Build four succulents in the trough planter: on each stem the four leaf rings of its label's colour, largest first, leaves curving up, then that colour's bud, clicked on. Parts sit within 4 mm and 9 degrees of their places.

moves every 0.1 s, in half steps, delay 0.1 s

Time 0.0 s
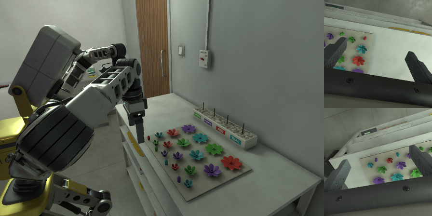C524 R474579379500600500462500592110e457537310 L449574461500600500462500593110e391532502

hold
R500496500 L500496500
R500488500e500488500 L500488500e500488500
R500476500e500474500 L500476500e500474500
R500464500e500462500 L500464500e500462500
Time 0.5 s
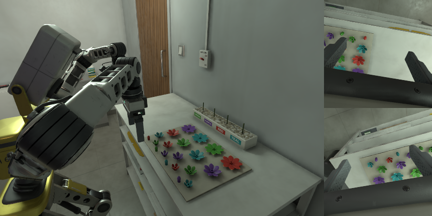C524 R474577379500600500462500592110e457536310 L449572461500600500462500593110e391532501

R500456500e500458500 L500456500e500458500
R500446500e499454502 L500446500e501454498
R500448500e499454502 L500448500e501454498
R500454500e500456500 L500454500e500456500
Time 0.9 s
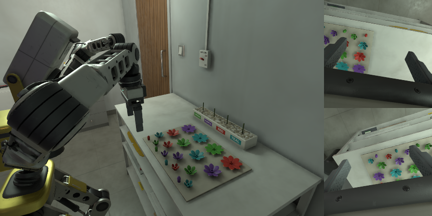C524 R474566379500600500462500592110e457524311 L449560461500600500462500593110e391520501

R500456500e500456500 L500456500e500456500
R500456500e500456500 L500456500e500456500
R500456500e500456500 L500456500e500456500
R500458500e500458500 L500458500e500456500
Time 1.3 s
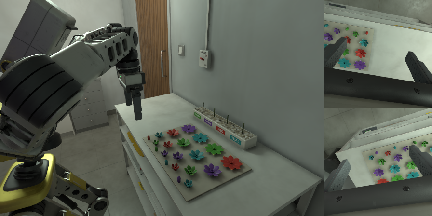C524 R474556379500600500462500592110e456515311 L449551461500600500462500593110e391511501

R500458500e500458500 L500458500e500458500
R500462500e500460500 L500462500e500460500
R500462500e500460500 L500462500e500460500
R500460500e500460500 L500460500e500460500
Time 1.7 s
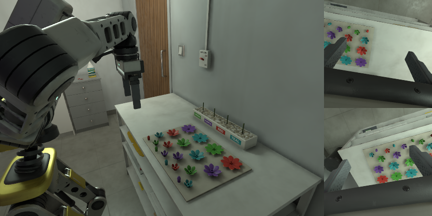C524 R474549379500600500462500592110e457508311 L449543461500600500462500593110e391504501

R500460500e500460500 L500460500e500460500
R500460500e500460500 L500460500e500460500
R500462500e500460500 L500462500e500460500
R500462500e500460500 L500462500e500460500
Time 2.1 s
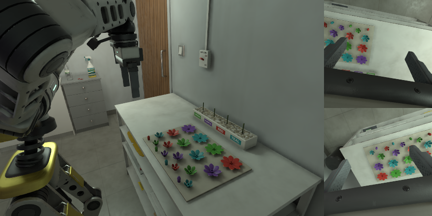C524 R474540379500600500462500592110e456500311 L449535461500600500462500593110e391495501

R500468500e501462498 L500468500e499462502
R500480500e502470499 L500480500e501470504
R500492500 L500492500
hold
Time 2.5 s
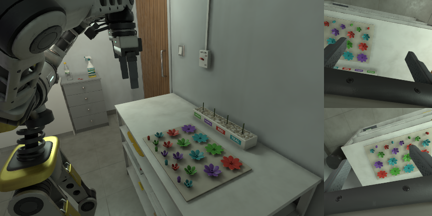C524 R474534379500600500462500592110e457492310 L449529461500600500462500593110e391488501

hold
hold
hold
hold
B501500494
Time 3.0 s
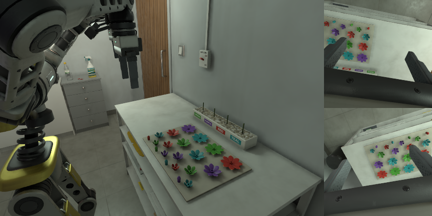C524 R474534379500600500462500592110e457492310 L449529461500600500462500593110e391487502

B504500484
B507500472
L502500499 B510500461
R501500498 B512499450
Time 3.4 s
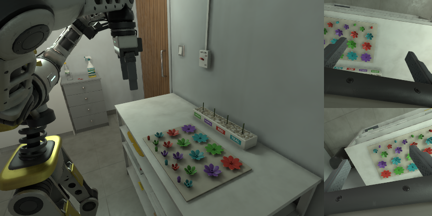C524 R475534373500600500469500595110e453492305 L457529456500600500469500595110e402487501

L501500498 B514499442
B516499434
R501500498 B518499428
L502500499 B519499424
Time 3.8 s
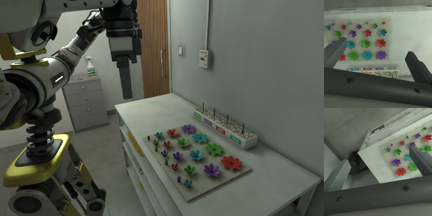C524 R476534358500600500485500599110e444492297 L471529443500600500485500599110e421487498

B519499421
B519498420
B519498421
B518499424
